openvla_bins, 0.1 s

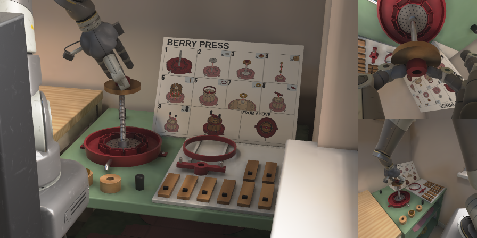R -148 -102 1595, 42 76 50, -22 -45 87, 34, tips 0 -31 158, 30 94 176, 0 27 160, -30 94 176. Base. Camera 683, 1 -93 -36

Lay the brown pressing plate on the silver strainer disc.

128 128 128 128 128 128 33 128 128 128 128 128 128 128 128 128 128 128 128 128 128 128
